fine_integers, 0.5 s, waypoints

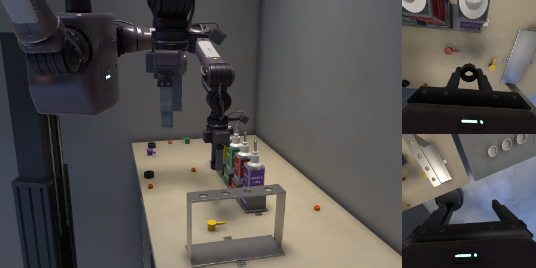R 376 -401 449, 0 0 -100, 0 -100 0, 110. L 448 54 169, -1 0 -100, 30 -95 0, 37. Base. Camera 489 -1134 634, -7 95 -29, 100 8 1
37597,-40124,44948,-31387,6,32,11000,44830,5400,16852,31014,4838,-105,3709,0,0,0

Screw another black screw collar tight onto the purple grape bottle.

37564,-40136,44953,-31396,7,39,11000,56858,9675,27118,31020,4851,-68,2726,-7,13,-2
